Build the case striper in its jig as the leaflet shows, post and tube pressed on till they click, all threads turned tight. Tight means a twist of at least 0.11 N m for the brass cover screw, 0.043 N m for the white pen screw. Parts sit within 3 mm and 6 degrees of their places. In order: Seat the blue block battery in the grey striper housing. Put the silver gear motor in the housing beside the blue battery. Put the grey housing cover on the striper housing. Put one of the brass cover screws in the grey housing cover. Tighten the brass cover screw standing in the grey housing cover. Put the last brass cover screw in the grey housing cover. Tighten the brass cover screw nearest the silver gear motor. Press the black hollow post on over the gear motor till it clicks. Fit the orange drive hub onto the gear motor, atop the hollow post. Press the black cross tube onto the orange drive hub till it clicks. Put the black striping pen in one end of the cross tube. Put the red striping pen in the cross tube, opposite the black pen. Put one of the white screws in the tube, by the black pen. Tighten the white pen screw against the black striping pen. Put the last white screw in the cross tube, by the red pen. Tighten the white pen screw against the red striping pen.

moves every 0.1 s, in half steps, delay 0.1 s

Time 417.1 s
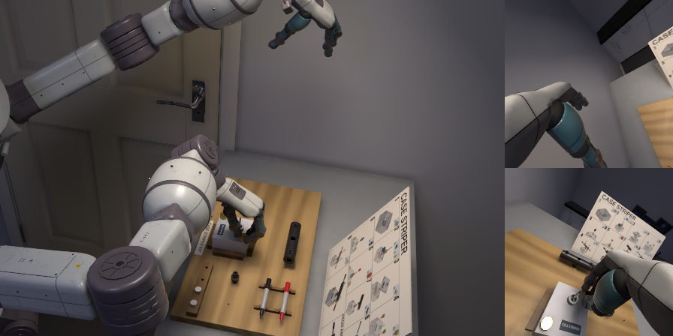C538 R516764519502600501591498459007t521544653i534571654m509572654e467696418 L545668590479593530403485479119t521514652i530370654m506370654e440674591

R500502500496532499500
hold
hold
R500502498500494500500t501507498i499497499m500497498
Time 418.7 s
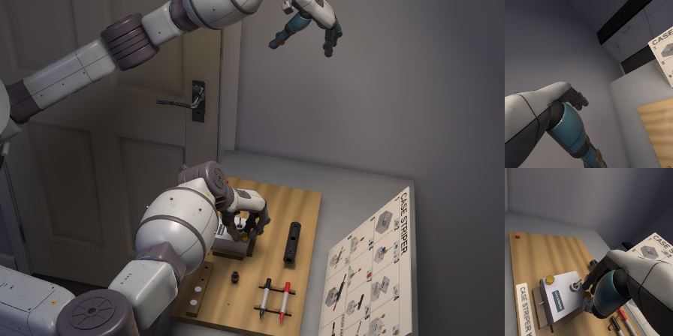C538 R516764519503600501585497552017t521539653i534576655m509577655e458701394 L545668590479593530403485479119t521514652i530370654m506370654e440674591

R502500500
R500498502502498500500
R500500500
hold
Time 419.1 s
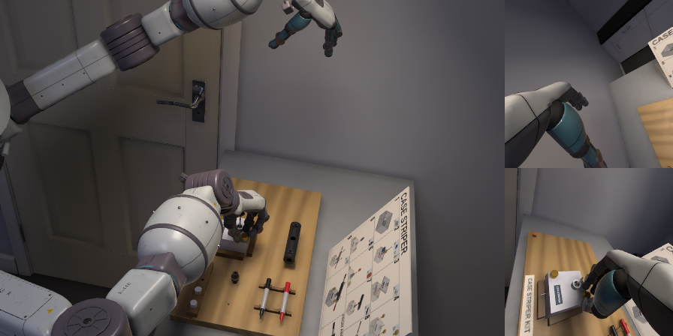C538 R516763519503600502578496563017t521539653i534577655m509577655e457702392 L545668590479593530403485479119t521514652i530370654m506370654e440674591

hold
hold
R500502500t500504500i500496500m500496500
R500504500t500506500i500495500m500495500
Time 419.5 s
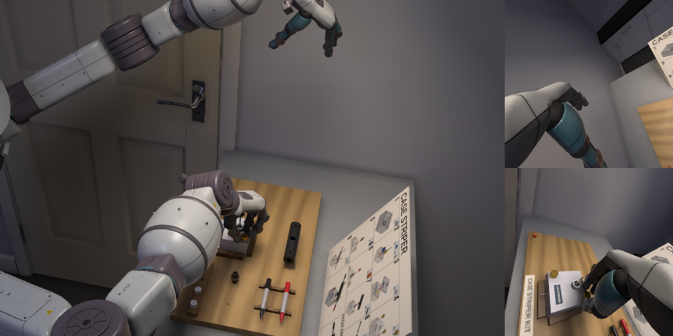C538 R516763519503600503578496563017t521539653i534576655m509577655e457703392 L545668590479593530403485479119t521514652i530370654m506370654e440674591

R500504500i500495500m500494500
R500504500t501500500i500494500m500494500
Rt501503499i499498499m500499499
R500504500500504500500t501507498i499498499m500498498
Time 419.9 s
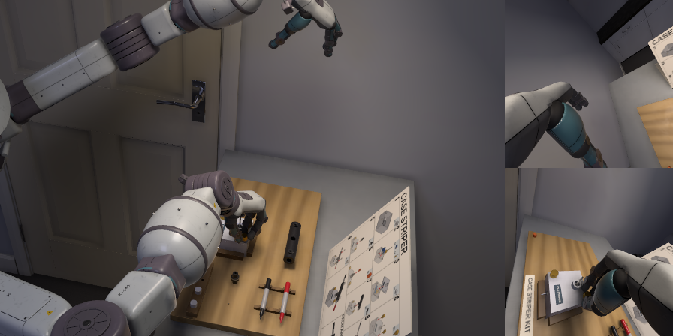C538 R516764519503600503578496563009t521542654i534571655m509572656e457703392 L545668590479593530403485479119t521514652i530370654m506370654e440674591

R500504500500520500500t501511496i499497498m500497497e504486513
R500502502500540500500t501510497
R500502502500566500500e521490542
R499502504500584500500
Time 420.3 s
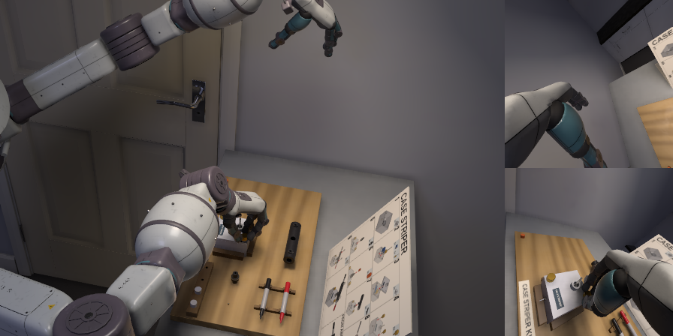C538 R516764519503600503588496547008t521544653i534572654m509572654e457701393 L545668590479593530403485479119t521514652i530370654m506370654e440674591

R501502504498596500500
R501500504498598500500e537474598
R501500504498598500500
R502500502498596500500e531480607
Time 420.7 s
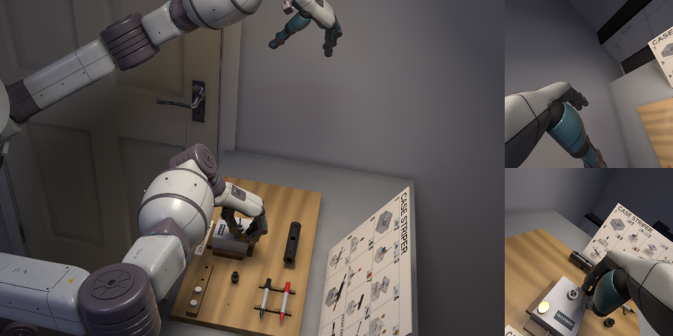C538 R516764519503600501598497483008t521544653i534572654m509572654e464699408 L545668590479593530403485479119t521514652i530370654m506370654e440674591

R502500502496580499500
R502500502496558499500e513478572
R502500500496532499500
hold
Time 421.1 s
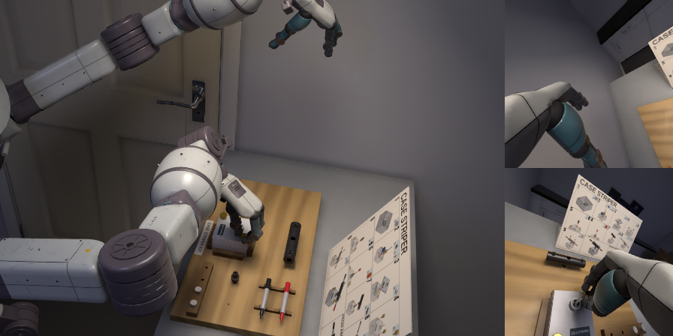C538 R516764519503600499578497437008t521544653i534572654m509572654e469696425 L545668590479593530403485479119t521514652i530370654m506370654e440674591

hold
hold
R500500500500494500500t501507498i499497499m500497499
R498500500500486500500t500502500i500499500m500499500
R500498500500474500500t500499500i500501500m500501500
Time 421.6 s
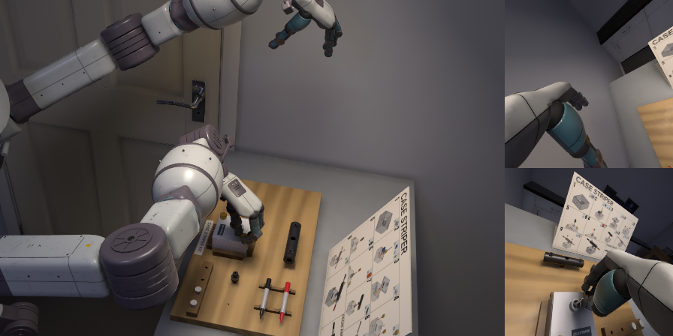C538 R516764519503600498577497437008t521544653i534572654m509572654e469694427 L545668590479593530403485479119t521514652i530370654m506370654e440674591

R500494498500458500500e487496457
R500494498500436500500t500499500i500501500m500501500e480496433
R501496496502418502500t500499500i500501500m500501500
R501498496502408502500t500498500i500503500m500503500e468516399
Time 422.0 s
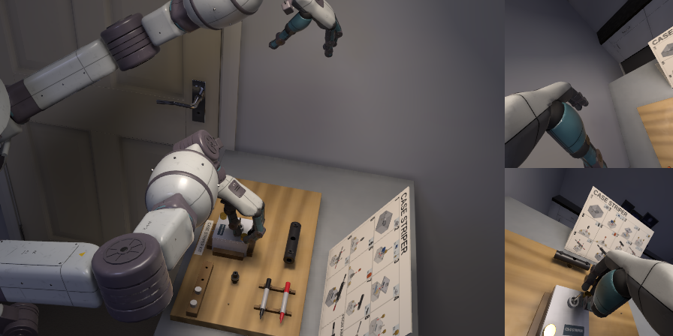C538 R516764519503600498592496461011t521542653i534573655m509573654e467694419 L545668590479593530403485479119t521514652i530370654m506370654e440674591

R501502496502406500500
R500500498502406500500e466528408
R499502496502410500500t500499500
R501498496504424501500
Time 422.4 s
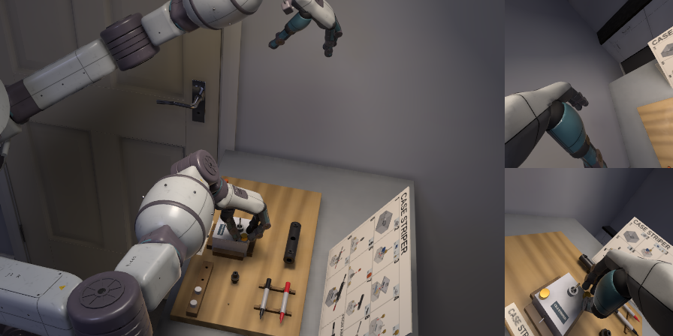C538 R516764519503600500597497525015t521540653i534576655m509576654e460698400 L545668590479593530403485479119t521514652i530370654m506370654e440674591

R502502498504444501500e483520460
R502500500504470501500
R502500500502488500500m500501500
R500500500t501499500
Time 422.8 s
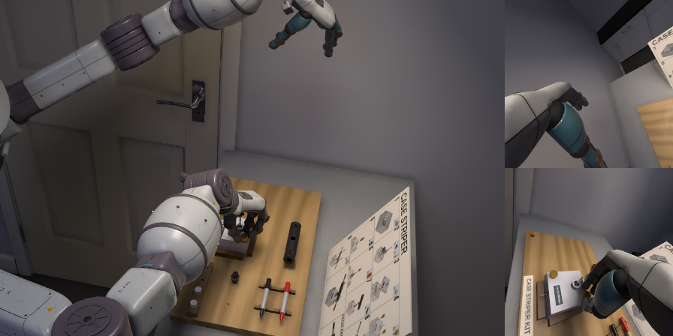C538 R516764519503600502578496562016t521540653i534576655m509576654e457702392 L545668590479593530403485479119t521514652i530370654m506370654e440674591

hold
Rt500502500i499498500m500499500
R500502500t500505500i499495500m500495500
R500504500i500495500
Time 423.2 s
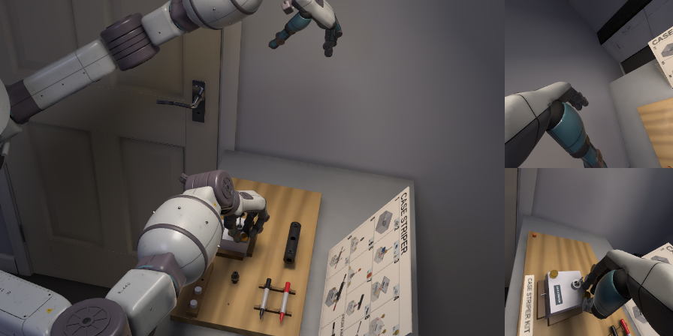C538 R516764519503600503578496563015t521540653i534575655m509577654e457702392 L545668590479593530403485479119t521514652i530370654m506370654e440674591

R500504500t500505500i500495500m500495500
R500504500t500499500i500500499m500495500
Rt500503499i499498499m500499499
R500504500500504500500t501507498i499497499m499498499
R500504500500520500500t501511497i499495499m499497498
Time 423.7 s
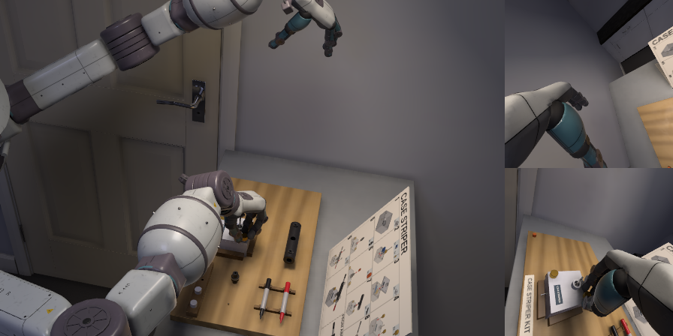C538 R516764519503600503578496563010t521542653i534572654m509572655e457702392 L545668590479593530403485479119t521514652i530370654m506370654e440674591

R500502500500540500500t501510497
R500502502500566500500i499495498
R499502504500586500500
R501502504498596500500
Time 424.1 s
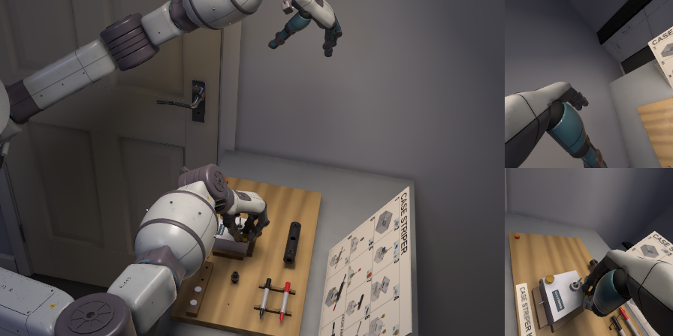C538 R516764519503600503591497540007t521544653i534572655m508572654e459701396 L545668590479593530403485479119t521514652i530370654m506370654e440674591

R501502504498598500500e539478601
R502502502498598500500
R502502502498594500500e532484605
R500502502496578499500
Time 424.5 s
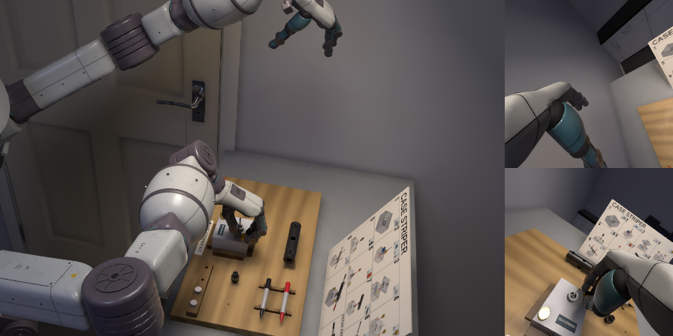C538 R516764519503600501596498474007t520544653i534571654m508572654e466698413 L545668590479593530403485479119t521514652i530370654m506370654e440674591

R500500502496558501500e514482570
R500502500498532502500
R500500500498512500500
Rt503507498i499495499
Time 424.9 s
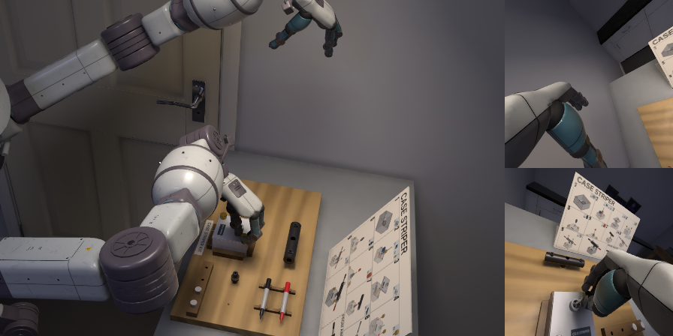C538 R516764519502600499577498436007t520544653i534572654m508572654e469695427 L545668590479593530403485479119t521514652i530370654m506370654e440674591

hold
Rt502506499i499496499m500498499
R500502500500494500500t500502500i500499500m500499500e497492495
R498500500500486500500t499500500i500501500m500501500
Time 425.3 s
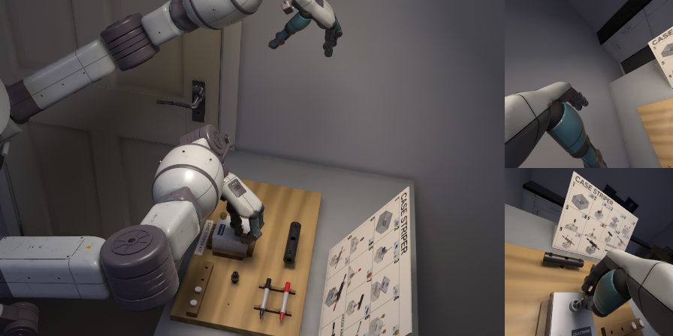C538 R516764519503600498576497435007t521544653i534572655m508572654e469695427 L545668590479593530403485479119t521514652i530370654m506370654e440674591

R498498500500472500500
R500496498500458500500t500499500i500501500m500501500
R502496498500436500500m500501500e480498431
R501496496500418502500t500497499i500502499m500503500
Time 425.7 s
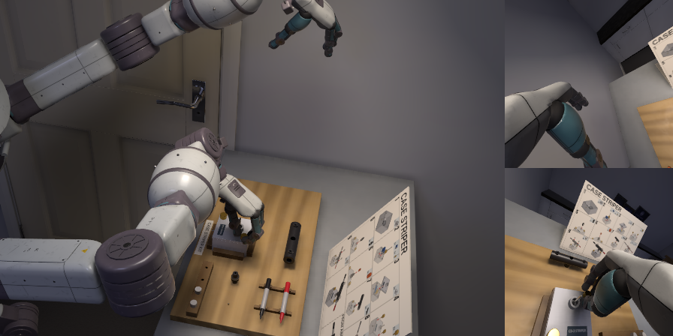C538 R516764519503600499587497451010t520542653i534574655m508573654e468694422 L545668590479593530403485479119t521514652i530370654m506370654e440674591

R499496496500408500500
R499500496502406500500e466528398
R501500496504406501500t500499500i500502500m500501500
R503500496504410501500t501499501e468530421
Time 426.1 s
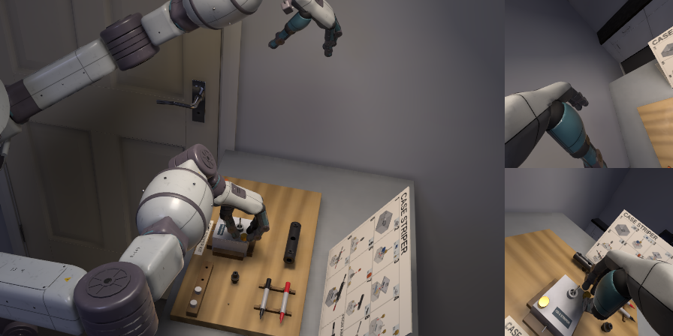C538 R516764519503600499600497509015t520540652i534575654m508576654e462697404 L545668590479593530403485479119t521514652i530370654m506370654e440674591

R503500496502426500500
R502500498502444500500m501501500
R500500500504468501500
hold
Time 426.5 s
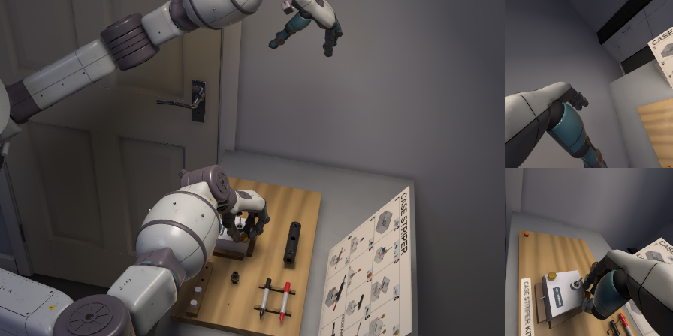C538 R516764518503600501581497559017t521539653i534577654m509576654e457702393 L545668590479593530403485479119t521514652i530370654m506370654e440674591

hold
R500502500
Rt500502500m500499500
R500502500t500505500i500496500m500496500
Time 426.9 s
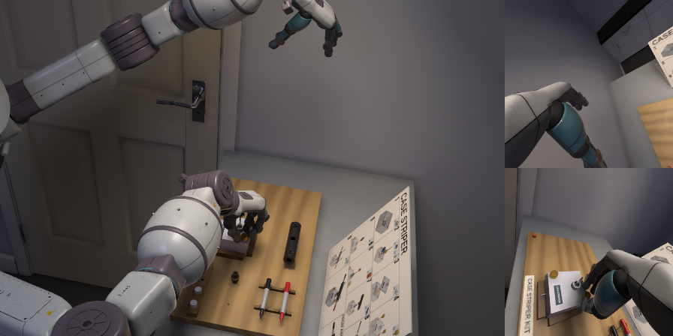C538 R516764519503600503578496563018t521539653i534577654m509577654e457703391 L545668590479593530403485479119t521514652i530370654m506370654e440674591

R500504500t500505500m500496500
Rt500505500i500496500m500495500
R500504500t500499500i500496500m500495500
Ri500496500m500501500
R500504500498504502500t500503499i499500500m500499499
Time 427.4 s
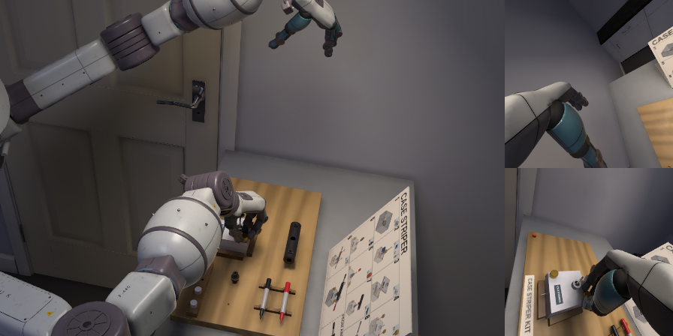C538 R516764519503600503578496563010t521542654i534572654m510573655e457703391 L545668590479593530403485479119t521514652i530370654m506370654e440674591

R500504500498520502500t501508498i499500499m499498499e504488511
R500502502500540500500t501511498i499498499m499495499
R500500502500564498500t501508498
R499500504500584500500t501508498i499496499
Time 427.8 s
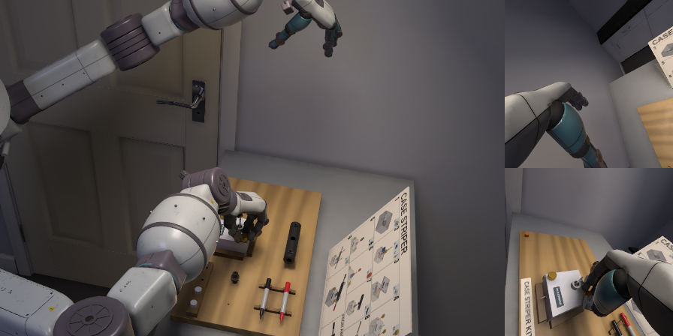C538 R516764519502600502586497551008t521544653i534572654m509572654e458702394 L545668590479593530403485479119t521514652i530370654m506370654e440674591

R501500504500596500500t501509498m500496498
R501500504498598500500t501509497i499495498
R501500504498598500500e537478610
R502500502496596499500m500496498
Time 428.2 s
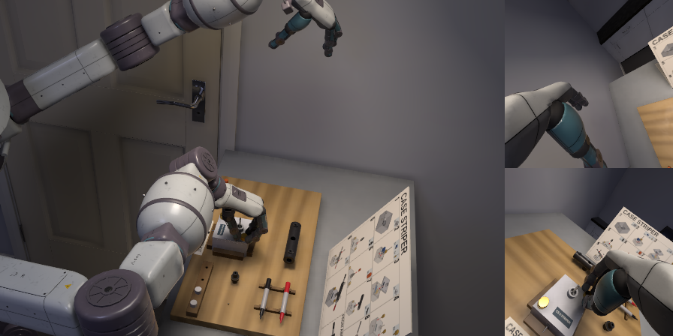C538 R516765519502600502600498491007t521544653i534572654m509572654e464699408 L545668590479593530403485479119t521514652i530370654m506370654e440674591

R502500502496580499500i499496499
R502500502496558499500e514482570
R502500500498532500500
hold
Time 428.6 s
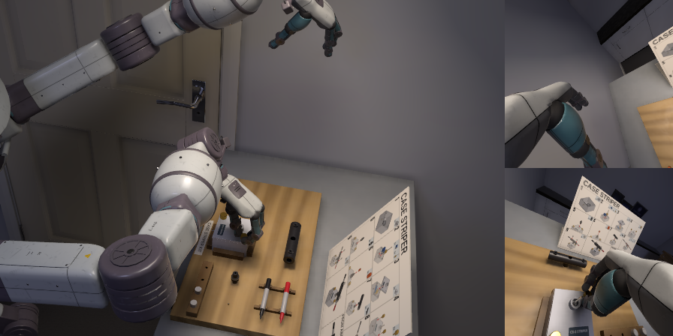C538 R516765519502600499580498440007t521544653i534572654m509572654e469697425 L545668590479593530403485479119t521514652i530370654m506370654e440674591

Rt501508498i499497499
Rt501507498m500497499
R500500500t501505499i500498499m500498499
R500500500500494500500t500502500i500499500m500499500
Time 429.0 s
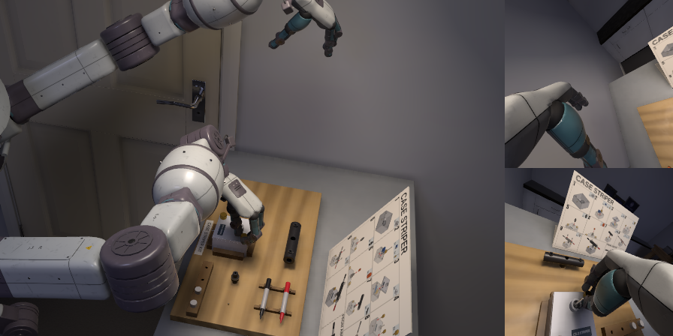C538 R516765519502600499577497436008t521543653i533572654m509572654e469695427 L545668590479593530403485479119t521514652i530370654m506370654e440674591

R500500500500486500500t500500499i500501500m500501500
R500498498500474500500t500499500e491490472
R500494498500458500500i500501500m500501500
R500494498500436500500t500499500i500501500m500501500
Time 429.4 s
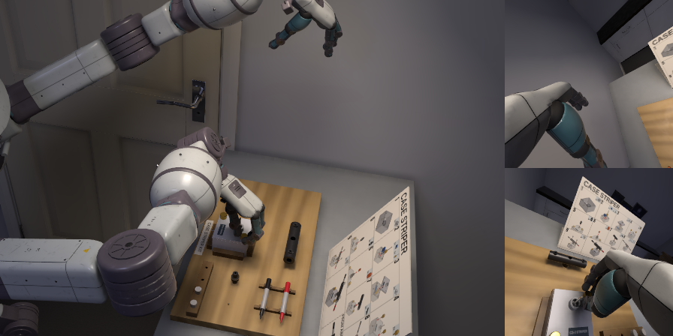C538 R516764519502600499584497446011t521542653i534573654m509573654e468695425 L545668590479593530403485479119t521514652i530370654m506370654e440674591

R500496498500418500500t500498500i500503500m500503500e474512408
R501498496502408500500m500504500e467514401
R499498496502406500500m500502500
R498498498502406500500m500501500e465530404
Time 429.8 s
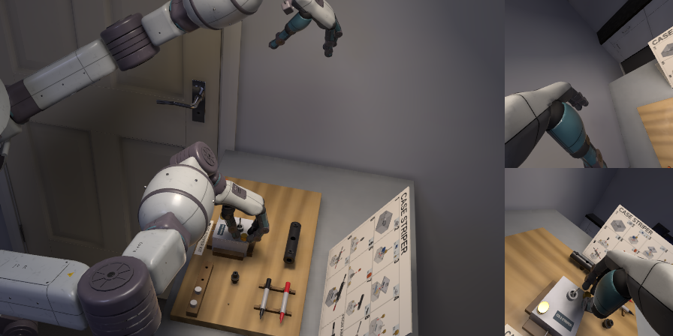C538 R516764519503600499600497501016t521540653i534576654m509576655e464696409 L545668590479593530403485479119t521514652i530370654m506370654e440674591

R500500498502408500500
R502498498504424499500e474526440
R502498498504444501500
R500498500504470501500
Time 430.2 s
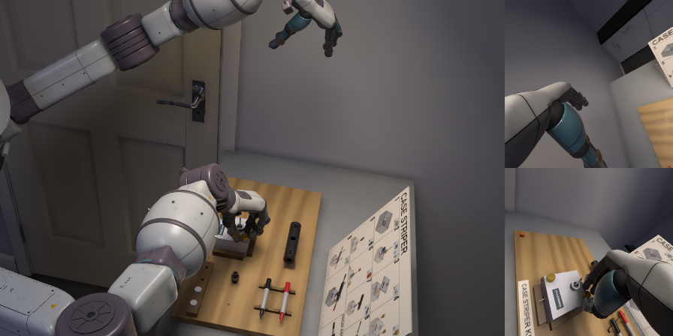C538 R516764519503600501583497555016t521540653i534576654m509577654e458701394 L545668590479593530403485479119t521514652i530370654m506370654e440674591

Rt501499500
R500500500502498500500
hold
hold
